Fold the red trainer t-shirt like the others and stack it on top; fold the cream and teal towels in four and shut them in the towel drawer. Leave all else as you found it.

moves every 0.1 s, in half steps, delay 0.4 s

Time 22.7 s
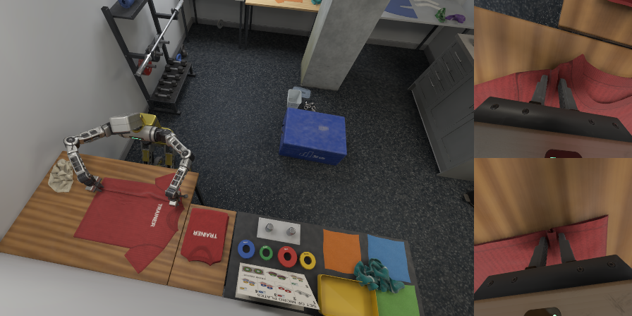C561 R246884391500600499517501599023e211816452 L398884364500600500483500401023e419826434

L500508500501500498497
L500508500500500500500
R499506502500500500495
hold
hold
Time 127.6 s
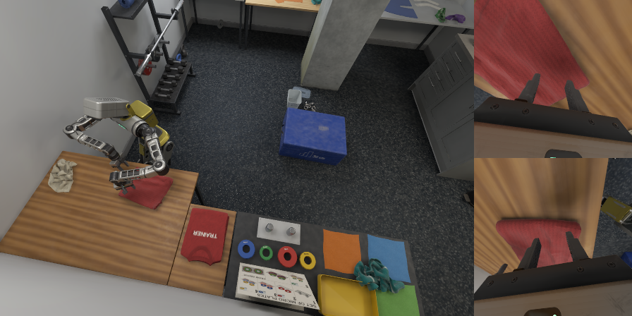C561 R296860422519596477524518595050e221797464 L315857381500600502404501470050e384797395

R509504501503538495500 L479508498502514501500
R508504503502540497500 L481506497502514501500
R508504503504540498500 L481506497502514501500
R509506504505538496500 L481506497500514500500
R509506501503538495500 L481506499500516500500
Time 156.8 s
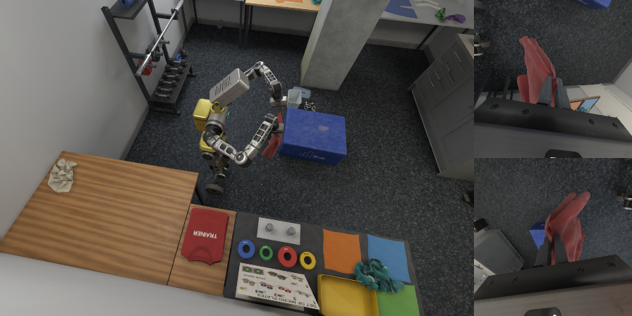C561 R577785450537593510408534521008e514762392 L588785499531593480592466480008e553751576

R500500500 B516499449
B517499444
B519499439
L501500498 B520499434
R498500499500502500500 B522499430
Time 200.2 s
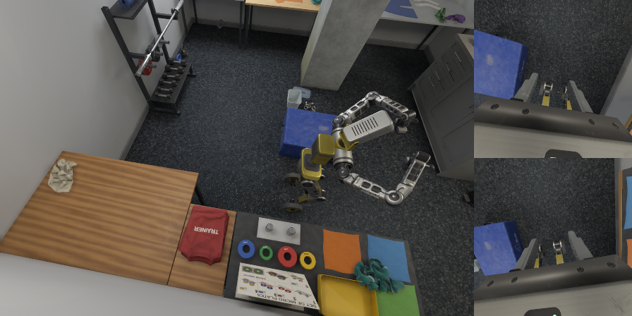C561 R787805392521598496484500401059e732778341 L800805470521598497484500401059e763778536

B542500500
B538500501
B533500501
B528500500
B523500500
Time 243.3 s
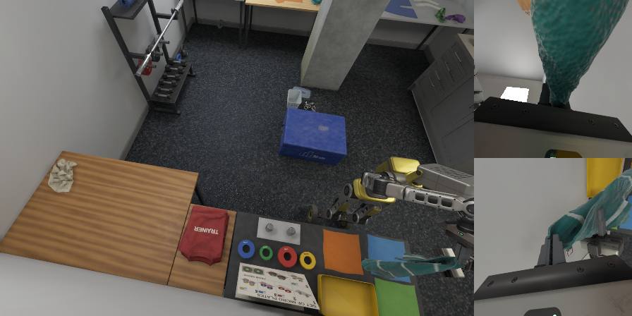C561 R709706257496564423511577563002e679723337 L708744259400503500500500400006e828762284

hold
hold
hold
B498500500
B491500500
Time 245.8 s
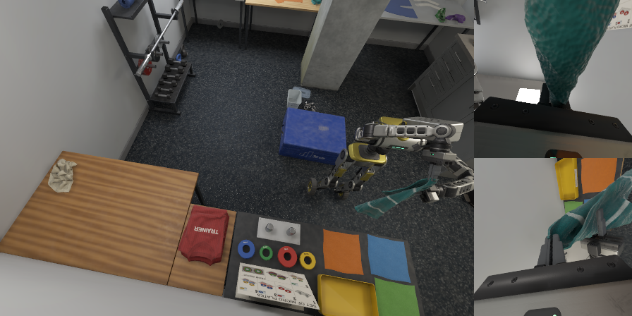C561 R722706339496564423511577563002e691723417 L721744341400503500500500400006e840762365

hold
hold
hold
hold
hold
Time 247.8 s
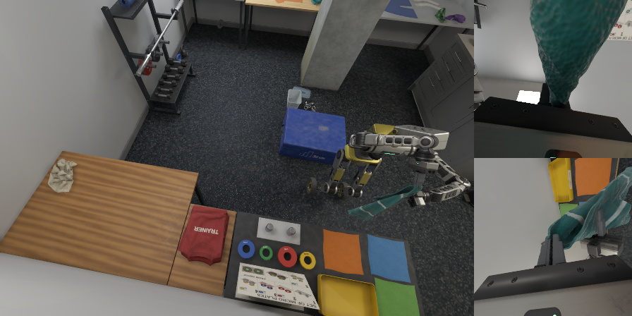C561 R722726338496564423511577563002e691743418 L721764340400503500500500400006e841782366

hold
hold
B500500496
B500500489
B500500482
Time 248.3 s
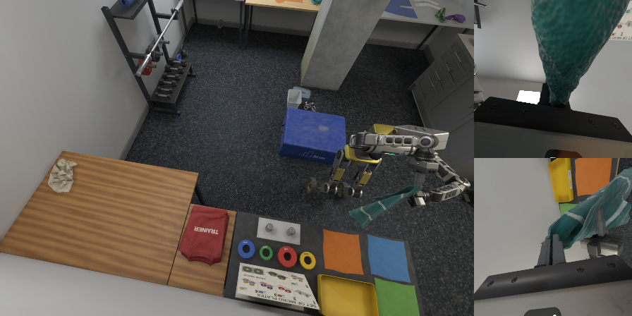C561 R722726338496564423511577563002e692743418 L721764340400503500500500400006e840782366

R499500502 L499500502 B500500476
R499500502 L499500502 B500500470
L499500502 B500500463
B500500457
B500500451
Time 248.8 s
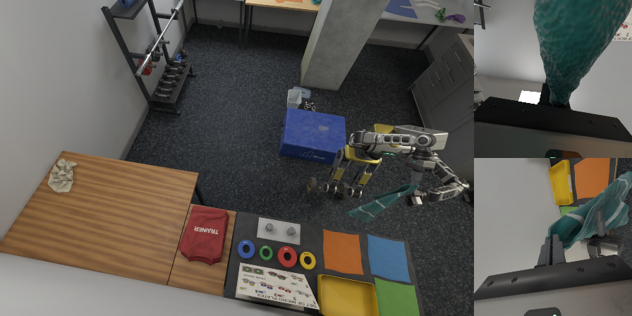C561 R716726341492564423514577563002e690743422 L715764343400503505495500400006e836782363

R499500502 L499500502 B500500446
B500500441
L499500502 B500500437
B500500432
B500500428
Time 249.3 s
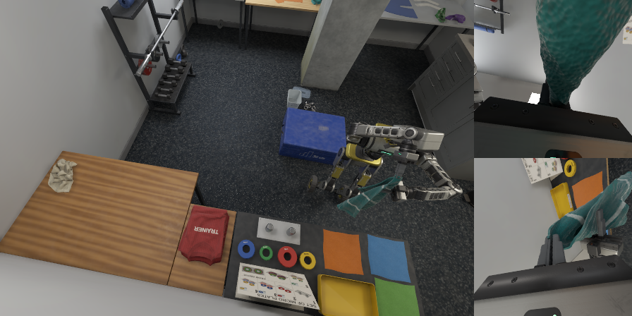C561 R699726352481564425523577560002e686743434 L699764354402503520480500402006e823782356

R499500502500502500500 B500500425
B500500423
L501500503 B500500420
B500500418
B500500416
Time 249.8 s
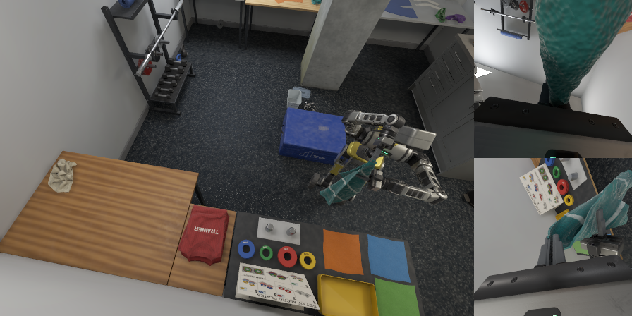C561 R675726375462564433537577552002e682743458 L675764377410503544456500410006e797782348

B500500416
B500500416
B500500416
B500500416
L500500500 B500500418
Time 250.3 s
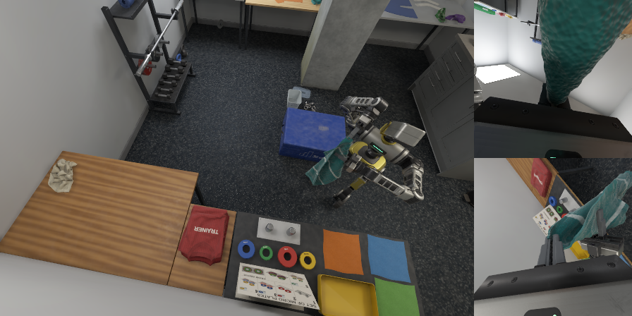C561 R654726411443564448551577538002e687743486 L655764413428503569431500428006e763782348

B500500420
B500500422
B500500425
B500500428
B500500432
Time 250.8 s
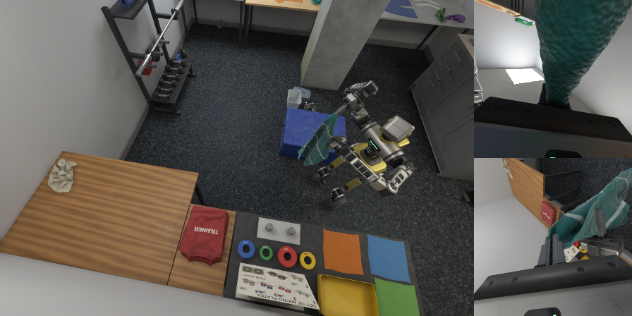C561 R646726456429564470561577518002e704743518 L647764458456503590410500456006e723782361

L501500498 B500500437
B500500442
B500500446
B500500451
R498498499 B500500457
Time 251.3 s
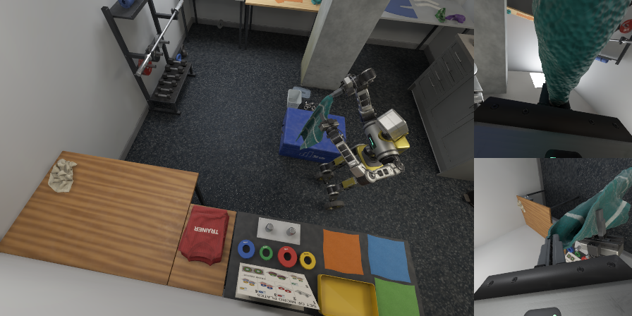C561 R650726491424564490564577501002e723743536 L652764492481503598402500481006e699782379

R499498497 B500500464
R499500497 L499500497 B500500470
B500500476
B500500482
R499500497 L499500497 B500500489
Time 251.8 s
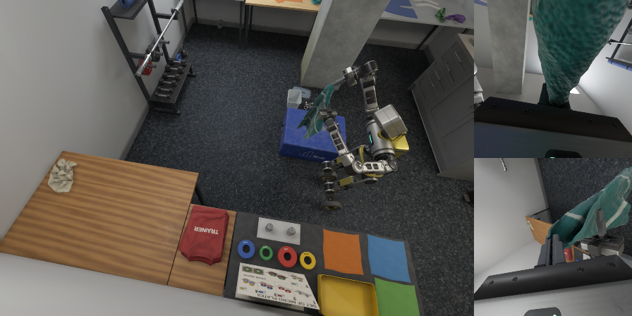C561 R657726511423564503563577491002e735743543 L659764512497503600400500497006e688782392

R499500497
B502500500
B507500501
B512500500
R496500502498500499500 B517500500
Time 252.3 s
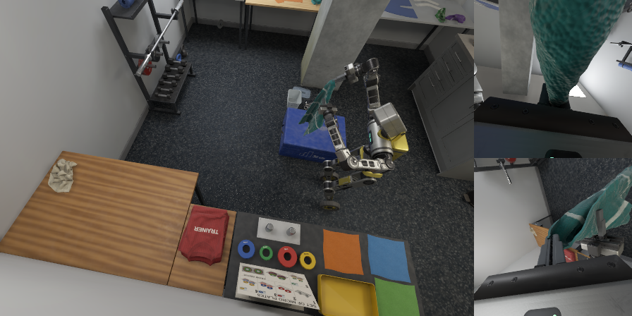C561 R661726519423564508562577486002e742743546 L663764520504503600400500504006e683782399

B521500500
B526500500
B531500500
B535500500
B539500501
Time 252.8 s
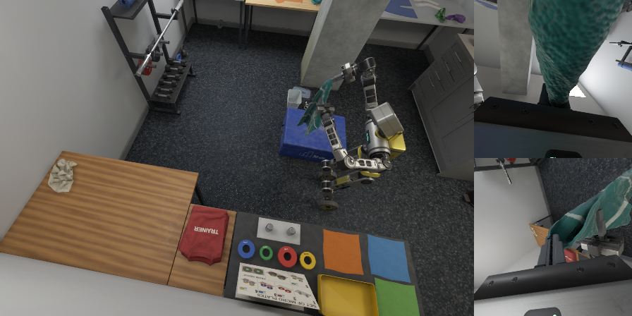C561 R654726521424564508563577486002e735743547 L656764521504503600400500504006e676782400

B543500501
B547500501
B551500500
B554500500
B557500500
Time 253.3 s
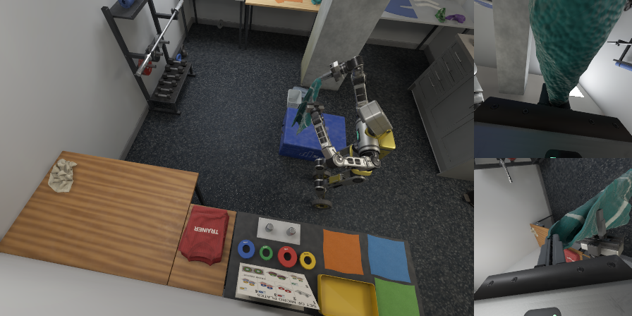C561 R635726524424564508563577486002e715743551 L637764525504503600400500504006e657782404

B561500501
B564500501
B566501501
B567501501
R501500498 B569500501
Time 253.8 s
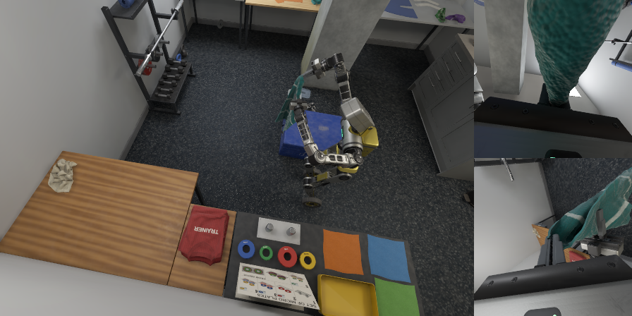C561 R608726529424564508563577486002e692743555 L611764530504503600400500504006e634782408

B571499501
B573500500
B574500500
B575500501
B575500501
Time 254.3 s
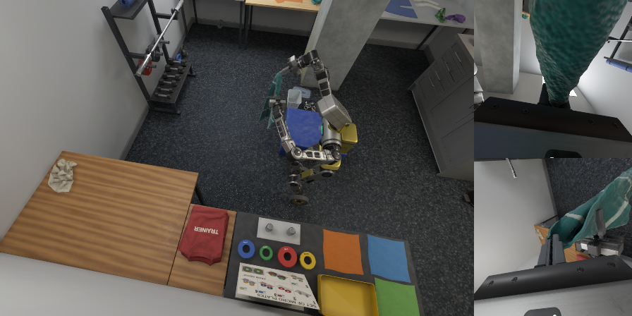C561 R572726535424564507563577487002e656743562 L574764536503503600400500503006e599782415

B575500501
B574500501
B574500501
B573500501
B572500501
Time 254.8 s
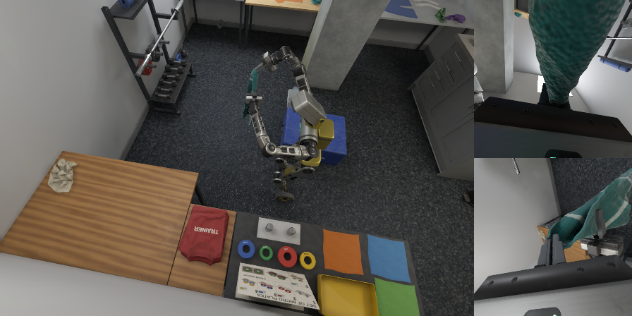C561 R527726544424564507563577487002e608743571 L530764544503503600400500503006e551782424

B570500501
B568500500
B566500500
B564500501
B562500501
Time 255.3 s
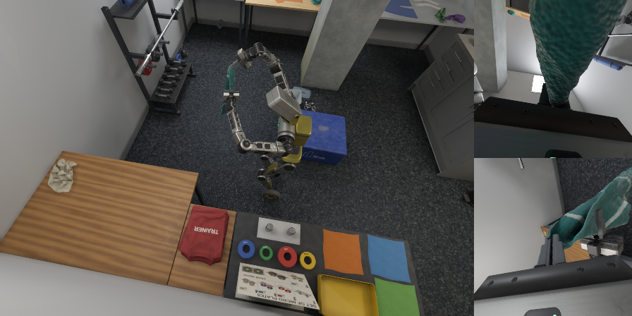C561 R492726550424564507563577487002e577743576 L494764550503503600400500503006e520782429

B559500501
B555500500
B551500500
B548500501
B544500501
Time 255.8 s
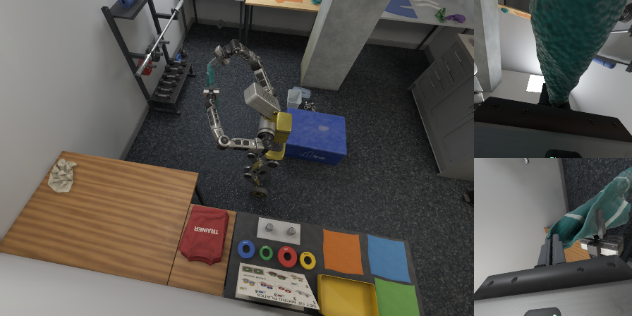C561 R454726556424564507563577487002e535743584 L456764557503503600400500503006e478782437

B540500500
B536500500
B532501501
B527500501
B523500500
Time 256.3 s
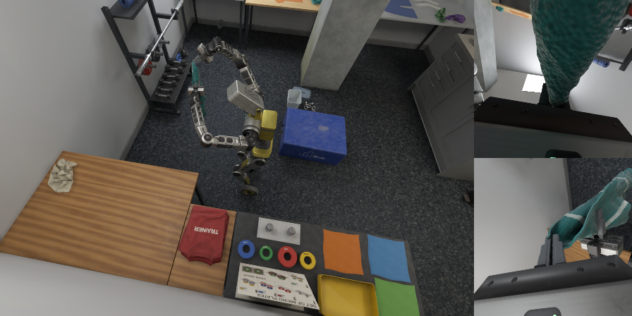C561 R429726561424564507563576487002e510743588 L431764561503503600400500503006e453782441

B518500500
B513500500
B508500500
hold
B503500500
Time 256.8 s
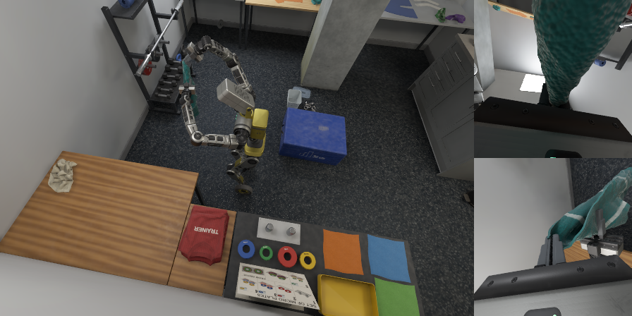C561 R416726563424564507563577487002e497743590 L418764564502503600400500502006e441782443

B508500500
B515500500
B521500500
B528500500
B534500500
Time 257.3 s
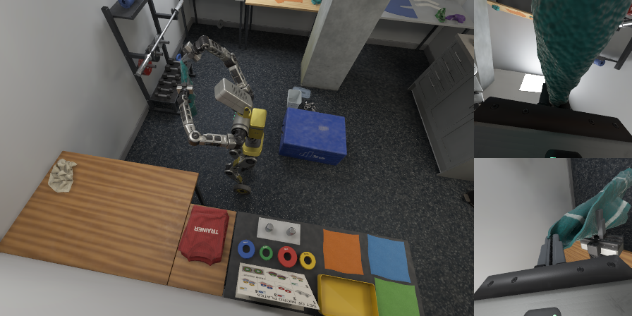C561 R412726563423564507563577487002e492743591 L414764564502503600400500502006e436782444

B539500500
B544500499
B549500499
B553500500
B557500500
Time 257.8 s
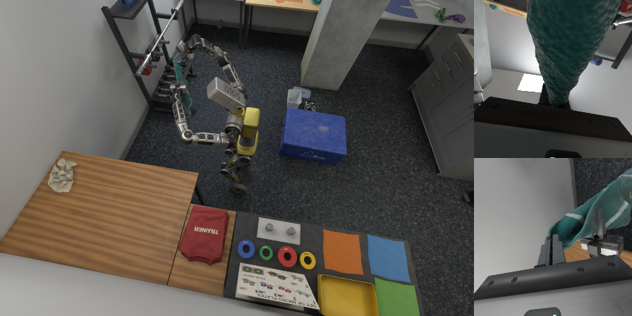C561 R398726566423564506563577487002e481743593 L401764566502503600400500502006e425782446

B561500500
B564500499
B567500499
B570500499
B572500500
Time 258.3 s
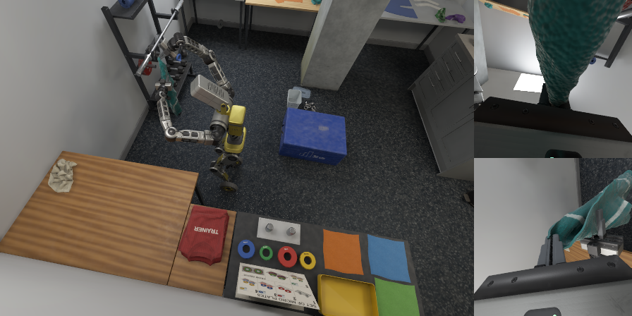C561 R370726571423564507563577487002e454743598 L373764572502503600400500502006e398782451

B572500500
B573500500
B573500499
B573500499
B572500500
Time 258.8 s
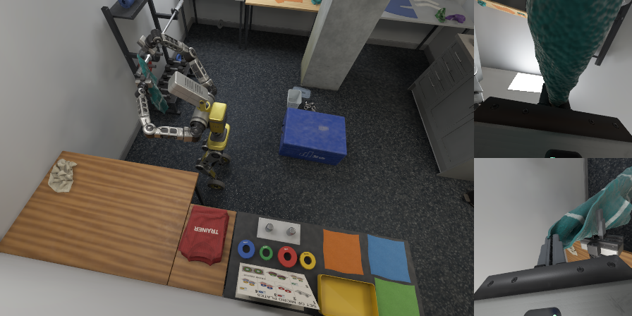C561 R333726578424564507563577487002e418743605 L335764579503503600400500503006e361782457

B570500500
B567500499
B565500499
B562500500
B559500500
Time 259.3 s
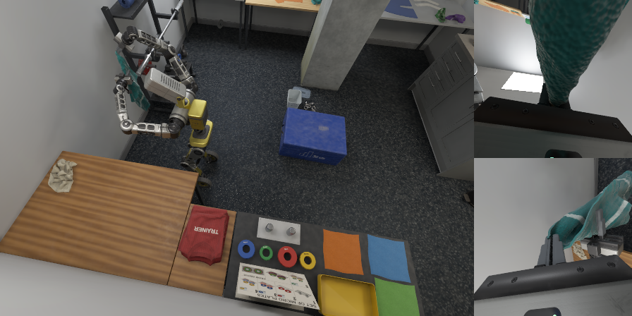C561 R290726586424564507563577487002e371743613 L293764587503503600400500503006e314782466

B555500500
B550500500
B545500499
B540500499
B534500500
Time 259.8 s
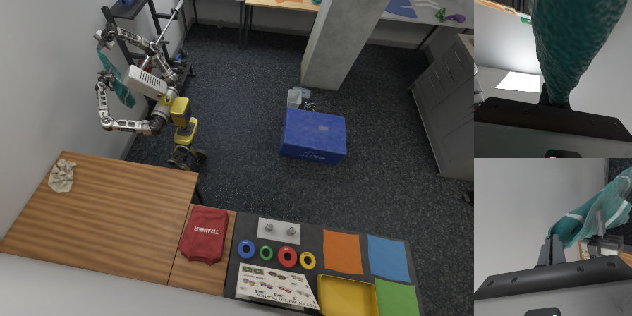C561 R258726592424564507563577487002e339743620 L260764593503503600400500503006e281782472

B528500500
B522500500
B517500500
B510500500
hold
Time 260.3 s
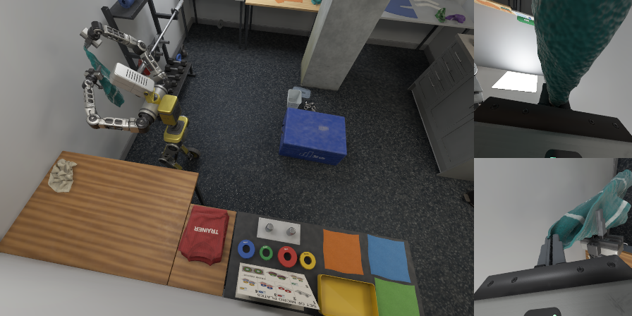C561 R237726596424564507563576487002e318743623 L240764597503503600400500503006e261782476

hold
hold
hold
hold
hold
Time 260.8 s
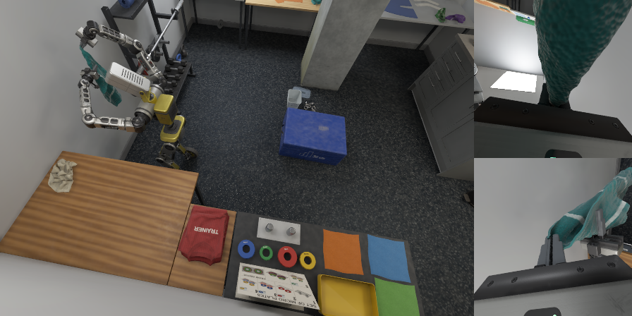C561 R233726597424564507563577487002e313743624 L235764598503503600400500503006e256782477

hold
B500500503
B501500508
B502500515
B502500522
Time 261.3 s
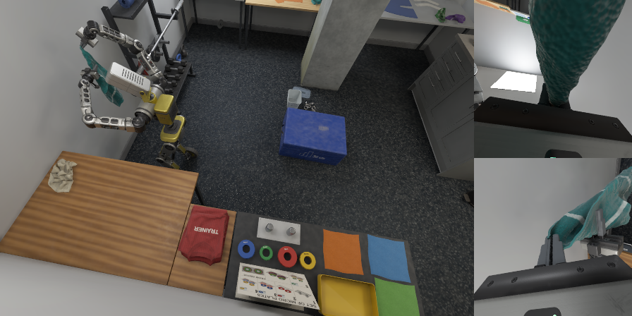C561 R233726597424564507563577487002e314743624 L235764598503503600400500503006e256782477

R499500497 L498500499500500500500 B503500529
B504500535
B505500541
R498500499 B505500547
B506500553
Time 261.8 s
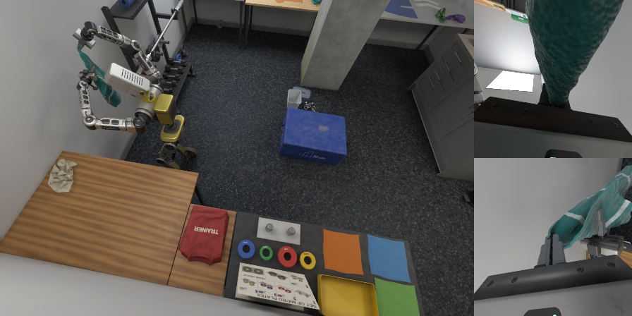C561 R229726591423564503564577490002e309743623 L231764592498503600400500498006e258782473

L499500497 B507501558
L499500497 B507501563
R499500497 B507501567
B508500571
R501498498500498500500 B508500575
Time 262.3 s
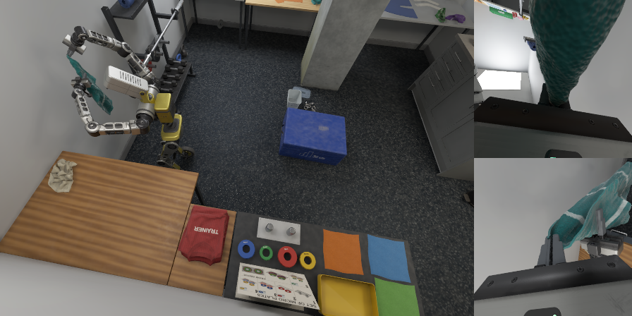C561 R219726569424564490564577501002e293743615 L221764570481503598402500481006e267782460

R498500499 L498500499500498500500 B509501578
B509501580
B509501582
B509500584
B509500584
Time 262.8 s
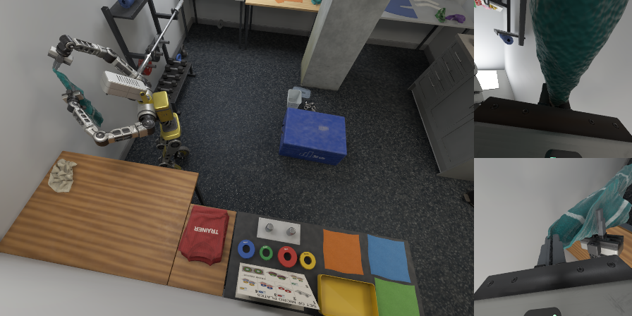C561 R210726529431564467561576520002e266743593 L212764531453503588412500453006e291782437

B509501584
B510501584
B510501583
B509501581
B508501579
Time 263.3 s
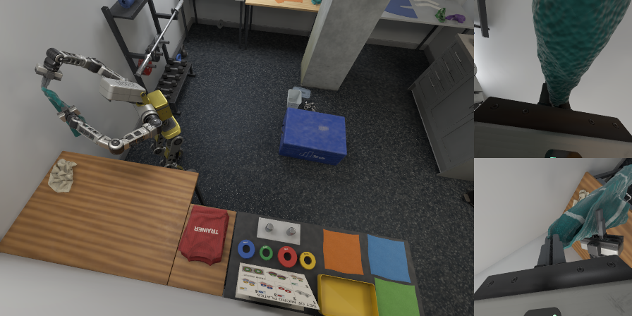C561 R215726485444564447552576538002e248743564 L216764488427503569431500427006e320782423

B508500577
B508500574
B508500570
B508501566
B507501562
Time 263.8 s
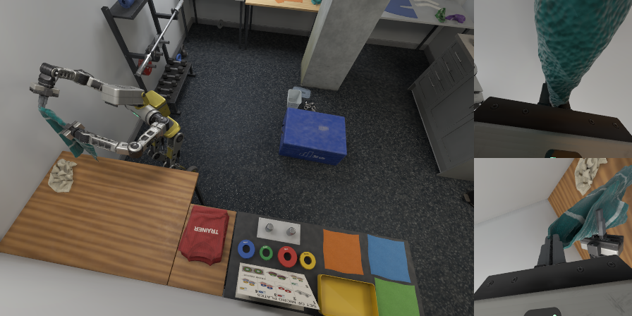C561 R230726450461564434539576551002e241743538 L230764452411503546454500411006e345782420

B506500557
L499500502 B506500551
R498500503 B505500545
B504500539
B504500533
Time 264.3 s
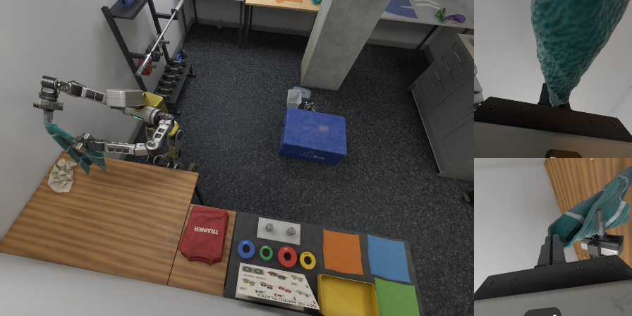C561 R252726422479564426525576559002e240743509 L252764425403503522478500402006e372782422

L499500502500500500500 B503500527
L497500501 B502500520
R499498502 B501500513
R498498503 B501500506
hold
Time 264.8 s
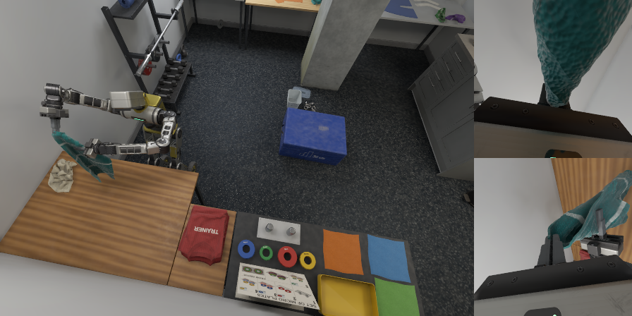C561 R268726409490564424516577562002e243743492 L267764412400503507493500400006e387782428

L498500499
hold
L500500500
hold
hold
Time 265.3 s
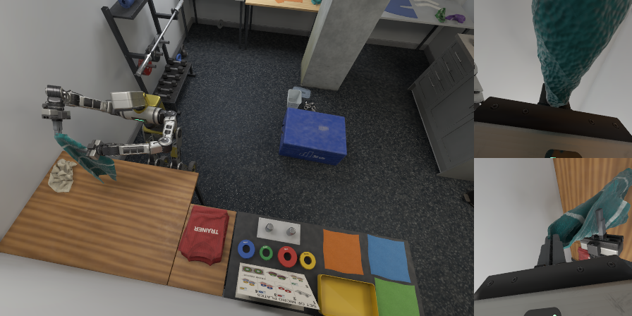C561 R271726407493564424514576563002e244743488 L270764409400503504496500400006e391782430

L500500500500500500500
hold
hold
hold
hold
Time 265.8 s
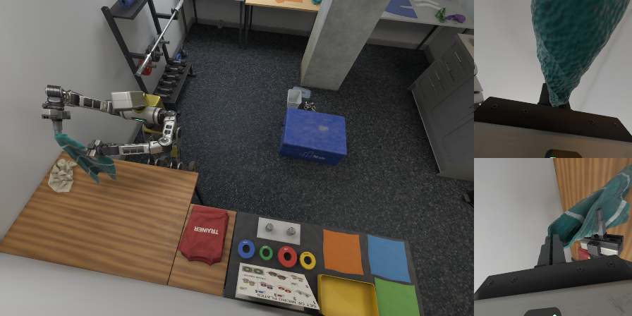C561 R271726407493564424514576563002e244743488 L270764409400503504496500400006e391782430

hold
hold
hold
hold
hold
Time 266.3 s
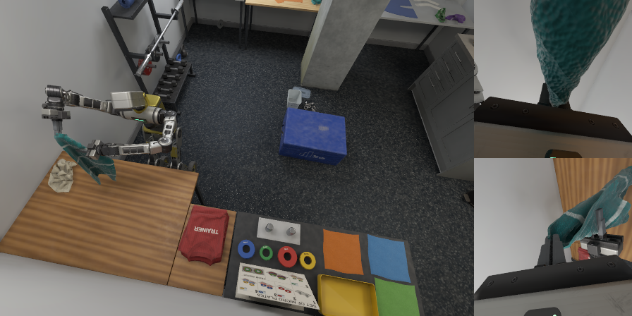C561 R271726407493564424514576563002e244743488 L270764409400503504496500400006e391782429

hold
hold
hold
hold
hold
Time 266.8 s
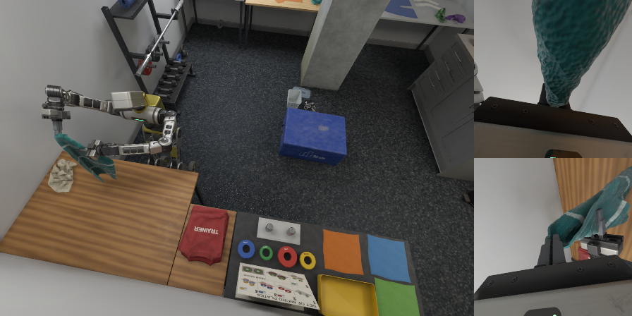C561 R271726407493564424514576563002e244743488 L270764409400503504496500400006e391782429

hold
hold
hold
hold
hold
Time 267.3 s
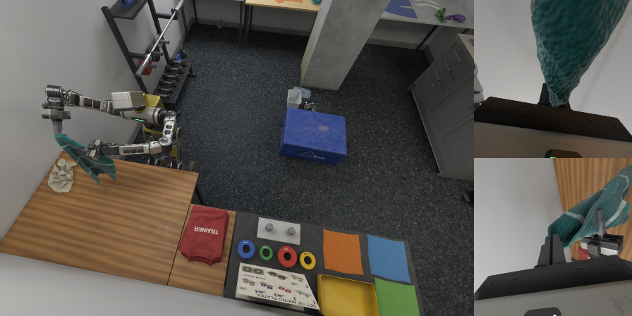C561 R271726407493564424514576563002e244743488 L270764409400503504496500400006e391782429

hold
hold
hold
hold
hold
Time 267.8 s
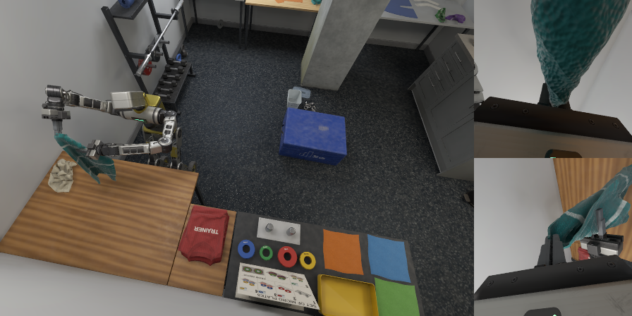C561 R271726407493564424514576563002e244743488 L270764409400503504496500400006e391782429

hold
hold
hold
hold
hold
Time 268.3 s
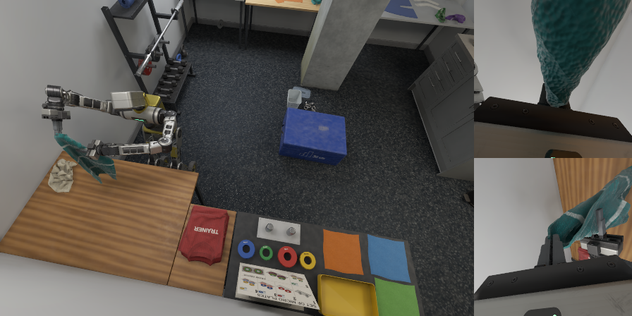C561 R271726407493564424514576563002e244743488 L270764409400503504496500400006e391782429

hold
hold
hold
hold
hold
